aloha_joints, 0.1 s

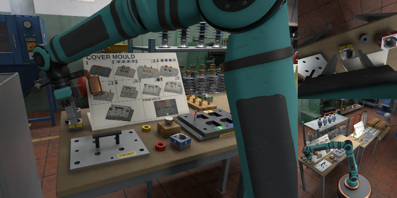R joints -22 12 96 -9 80 134, 695 223 46, -7 -20 -98, 94 -33 0, 63. Base. Camera 36 382 315, 76 -57 -30, -60 -80 1
[-0.389, 0.202, 1.681, -0.158, 1.399, 2.333, 0.57, 0.000, 0.000, 0.000]

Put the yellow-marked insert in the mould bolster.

[-0.389, 0.207, 1.697, -0.159, 1.378, 2.336, 0.57, 0.000, 0.000, 0.000]
